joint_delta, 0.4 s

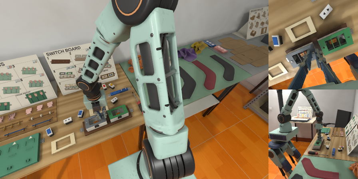R joints 9 28 37 128 -32 32 -120, 372 146 75, 0 0 -100, -13 -99 0, 15. Torso joints 335. Base. Camera -8 106 688, 60 -25 -76, -38 -93 0

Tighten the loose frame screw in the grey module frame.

R616560642500364553081500 B500500500
